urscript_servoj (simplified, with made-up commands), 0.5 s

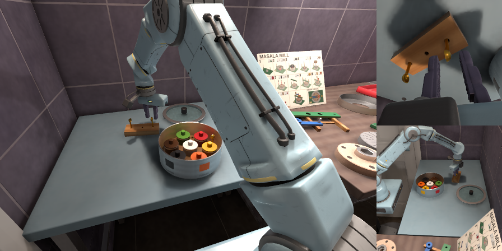R joints -18 43 -3 80 -15 67 28, 634 170 74, 0 1 -100, -54 -84 0, 25. Torso joints 478. Camera 17 188 402, 81 -24 -53, -28 -96 0
servoj([-0.3192, 0.7556, -0.0588, 1.3878, -0.2653, 1.1762, 0.4949])
rq_move(166)
set_torso([0.478])

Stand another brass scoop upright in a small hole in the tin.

servoj([-0.3102, 0.7528, -0.0563, 1.4251, -0.2526, 1.1329, 0.4974])
